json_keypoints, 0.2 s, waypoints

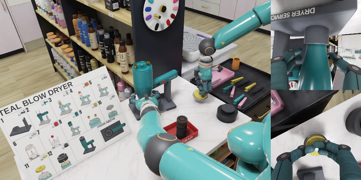R 351 -476 48, 1 0 -100, -64 77 -1, 1, tips 0 -11 130, 12 2 128, -12 12 132. L 571 -312 84, 50 -80 -34, 85 53 1, 74, tips 0 46 145, 12 -45 147, -12 -45 147. Base. Camera 197 410 735, 40 -69 -60, -89 -45 -8
{"right": {"points": [350.1, -476.2, 168.2, 357.7, -484.2, 48.3, 344.6, -468.3, 48.2], "thumb": [0.0, -10.6, 129.8], "index": [11.5, 1.8, 127.7], "middle": [-11.5, 12.3, 132.2]}, "left": {"points": [510.9, -216.8, 125.5, 610.8, -287.3, 84.7, 530.9, -337.3, 84.2], "thumb": [0.0, 46.3, 145.0], "index": [11.5, -44.7, 146.7], "middle": [-11.5, -45.4, 147.1]}, "base": [0.0, 0.0, 0.000]}

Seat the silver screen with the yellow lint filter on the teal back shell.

{"right": {"points": [349.3, -475.6, 178.2, 358.1, -483.6, 58.4, 344.4, -469.1, 58.1], "thumb": [0.0, -3.7, 125.4], "index": [11.5, 2.3, 127.6], "middle": [-11.5, 1.3, 126.6]}, "left": {"points": [510.9, -216.8, 125.6, 610.9, -287.3, 84.9, 530.7, -337.4, 84.3], "thumb": [0.0, 46.5, 145.0], "index": [11.5, -45.1, 146.7], "middle": [-11.5, -45.0, 147.1]}, "base": [-0.2, -0.1, 0.000]}
